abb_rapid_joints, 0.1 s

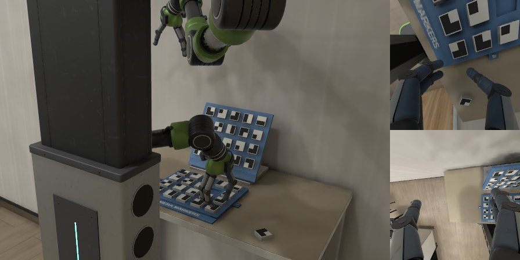R joints -42 63 60 27 -79 135, 619 330 455, 21 17 -96, -1 -98 -17, 126, tips 0 -75 145, 12 74 146, -12 74 146. L joints -60 -12 113 -24 -69 -142, 299 -71 66, 0 1 -100, 91 -41 0, 43, tips 0 31 146, 12 -29 147, -12 -30 146. Torso joints 715. Base. Camera -629 -540 632, 81 49 -32, 52 -85 3
T_ROB_R: MoveAbsJ [-42.2,63.3,60.2,27.2,-79.2,135.3], vmax, fine, tool0;
T_ROB_R: g_MoveTo 126.1;
T_ROB_R: Set_thumb [0.0,-75.2,145.2];
T_ROB_R: Set_index [11.5,74.1,146.5];
T_ROB_R: Set_middle [-11.5,73.8,146.4];
T_ROB_L: MoveAbsJ [-60.3,-11.6,112.5,-24.3,-68.7,-142.1], vmax, fine, tool0;
T_ROB_L: g_MoveTo 43.1;
T_ROB_L: Set_thumb [0.0,30.6,145.5];
T_ROB_L: Set_index [11.5,-29.5,146.8];
T_ROB_L: Set_middle [-11.5,-29.6,146.5];
Set_torso [714.7];
Set_base [0.0,0.0,0.0];

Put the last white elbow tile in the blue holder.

T_ROB_R: MoveAbsJ [-42.2,63.3,60.2,27.2,-79.1,135.3], vmax, fine, tool0;
T_ROB_R: Set_thumb [0.0,-74.9,145.1];
T_ROB_R: Set_index [11.5,74.0,146.5];
T_ROB_R: Set_middle [-11.5,73.7,146.5];
T_ROB_L: MoveAbsJ [-66.6,-1.6,102.6,-24.0,-68.6,-141.3], vmax, fine, tool0;
T_ROB_L: g_MoveTo 42.9;
T_ROB_L: Set_thumb [0.0,30.9,145.6];
T_ROB_L: Set_index [11.5,-29.4,147.0];
T_ROB_L: Set_middle [-11.5,-29.6,146.7];
